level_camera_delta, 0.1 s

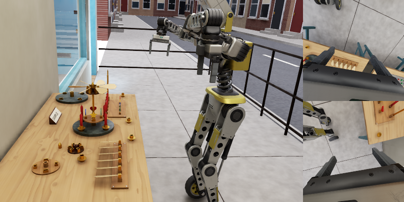R 66 299 1870, -7 99 -15, -99 -8 -10, 110. L 218 235 1010, 0 100 0, 22 0 -97, 110. Base. Camera 610, 2 33 95, 100 -5 0

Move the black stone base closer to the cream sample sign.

R491500487498531498500 L500500500 B500500500
